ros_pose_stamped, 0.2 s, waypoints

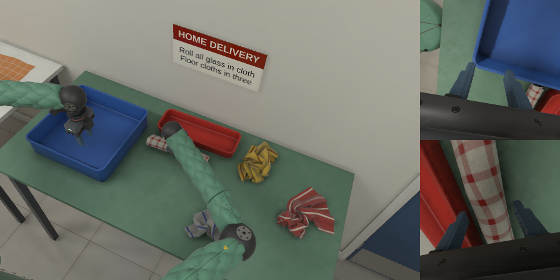R 925 -4 906, 36 2 -93, -93 -5 -36, 71. L 659 261 1094, 0 0 -100, 99 14 0, 46. Camera 115 -472 2140, 58 24 -78, 47 -88 8
right_pose: {position: {x: 0.9250, y: -0.0036, z: 0.9062}, orientation: {x: -0.713, y: 0.677, z: -0.125, w: 0.132}}
right_gripper: {position: 0.0709}
left_pose: {position: {x: 0.6592, y: 0.2609, z: 1.0937}, orientation: {x: -0.654, y: -0.756, z: 0.000, w: 0.001}}
left_gripper: {position: 0.0458}

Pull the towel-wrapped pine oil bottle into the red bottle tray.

right_pose: {position: {x: 0.9312, y: -0.0033, z: 0.8885}, orientation: {x: -0.713, y: 0.677, z: -0.124, w: 0.132}}
right_gripper: {position: 0.0693}
left_pose: {position: {x: 0.6590, y: 0.2607, z: 1.0939}, orientation: {x: -0.654, y: -0.756, z: -0.001, w: 0.001}}
